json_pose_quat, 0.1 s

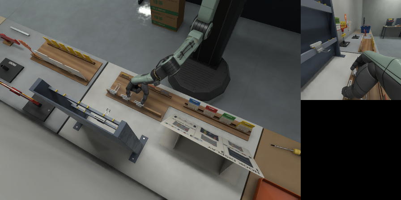R 714 -124 114, 60 2 -80, 6 -100 2, 42, tips 19 14 149, 20 98 150, 8 52 89, -13 48 80. Base. Camera 972 217 997, -30 -28 -91, -53 85 -8
{"arm": {"position": [0.714, -0.124, 0.114], "rotation": [0.001, -0.947, -0.029, -0.319], "gripper": 0.042, "thumb": [0.019, 0.014, 0.149], "index": [0.020, 0.098, 0.150], "middle": [0.008, 0.052, 0.089], "ring": [-0.013, 0.048, 0.080]}, "base": [0.000, 0.000, 0.000]}

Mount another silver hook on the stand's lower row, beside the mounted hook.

{"arm": {"position": [0.694, -0.112, 0.100], "rotation": [0.002, -0.948, -0.029, -0.318], "index": [0.020, 0.099, 0.150], "middle": [0.008, 0.053, 0.089]}}
